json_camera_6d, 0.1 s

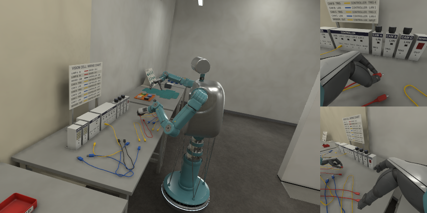R -42 -193 2050, -2 92 -39, -98 -9 -17, 96, tips 15 -12 123, 21 106 124, 4 106 125. L -182 75 1718, -32 47 82, 94 3 35, 0, tips 15 -36 123, 16 -57 124, 7 -45 63. Base. Camera 694, 14 -94 -31
{"right": {"position": [-0.042, -0.193, 2.050], "rotation": [0.193, -0.382, -0.904, -0.981, -0.094, -0.169], "gripper": 0.096, "thumb": [0.015, -0.012, 0.123], "index": [0.021, 0.106, 0.124], "middle": [0.004, 0.106, 0.125]}, "left": {"position": [-0.182, 0.075, 1.718], "rotation": [-0.143, -0.882, 0.449, 0.936, 0.027, 0.352], "gripper": 0.000, "thumb": [0.015, -0.036, 0.123], "index": [0.016, -0.057, 0.124], "middle": [0.007, -0.045, 0.063]}, "base": [0.000, 0.000, 0.000]}

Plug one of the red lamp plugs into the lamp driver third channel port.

{"right": {"position": [-0.042, -0.193, 2.050], "rotation": [0.193, -0.382, -0.904, -0.981, -0.094, -0.169], "gripper": 0.096, "thumb": [0.015, -0.012, 0.123], "index": [0.021, 0.106, 0.124], "middle": [0.004, 0.106, 0.125]}, "left": {"position": [-0.194, 0.076, 1.695], "rotation": [-0.191, -0.883, 0.429, 0.911, 0.004, 0.413], "gripper": 0.000, "thumb": [0.019, -0.066, 0.108], "index": [0.022, -0.028, 0.108], "middle": [0.007, -0.045, 0.063]}, "base": [0.000, 0.000, 0.000]}
